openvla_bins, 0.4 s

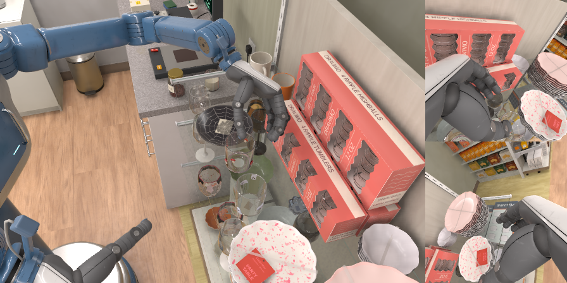R -91 225 588, 70 -12 70, 40 88 -25, 136, tips 21 -15 175, 30 148 177, 6 149 178, -18 150 173, -40 147 146. L 120 -22 899, -5 100 0, -99 -5 -10, 62, tips 22 -25 176, 30 -108 178, 6 -108 178, -18 -109 173, -39 -111 155. Camera 874, -1 -67 -75

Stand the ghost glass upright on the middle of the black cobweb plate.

128 128 128 128 128 128 255 128 128 128 128 128 128 128 128 128 128 128 128 128 128 128 128 137 119 132 137 130 115 128 128 128 128 128 128 128 128 128 128 128 128 128 128 128
